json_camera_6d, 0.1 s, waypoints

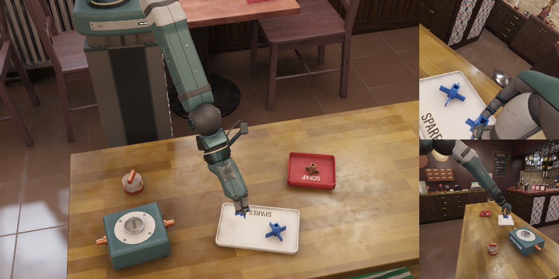R 78 164 1220, 22 70 68, 27 63 -73, 4, tips 15 32 124, 17 56 126, 7 44 65. Camera 1813, -4 -75 -66
{"arm": {"position": [0.078, 0.164, 1.220], "rotation": [0.938, -0.344, 0.050, 0.270, 0.631, -0.728], "gripper": 0.004, "thumb": [0.015, 0.032, 0.124], "index": [0.017, 0.056, 0.126], "middle": [0.007, 0.044, 0.065]}}

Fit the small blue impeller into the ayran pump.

{"arm": {"position": [0.043, 0.126, 1.178], "rotation": [0.936, -0.348, 0.051, 0.273, 0.628, -0.728], "gripper": 0.000, "thumb": [0.017, 0.044, 0.121], "index": [0.018, 0.045, 0.121], "middle": [0.007, 0.045, 0.062]}}
